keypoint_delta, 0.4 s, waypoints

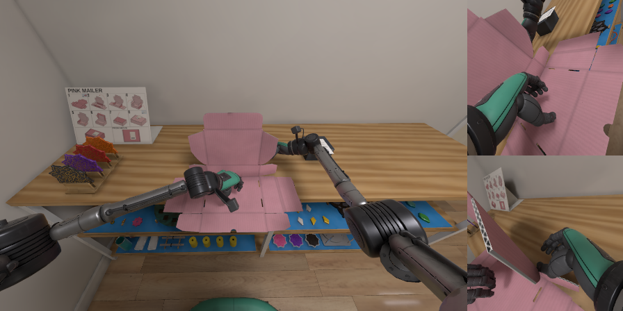R 109 467 499, -75 58 -31, -33 8 94, 26, tips 15 27 124, 21 68 125, 4 67 125, -12 68 122, -27 70 109. L -6 494 334, 5 99 10, -63 10 -77, 52, tips 15 -13 125, 21 -80 125, 4 -81 126, -12 -81 122, -28 -83 109. Base. Head 0 37. Camera 546, 0 67 74, 100 0 0

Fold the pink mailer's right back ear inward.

R504504504495496502495496511t500500500i500500500m500500500r500500500l500500500 L475512551465494504513507455t500500500i500500500m500501500r500500500l500501500 B500500500 E500500
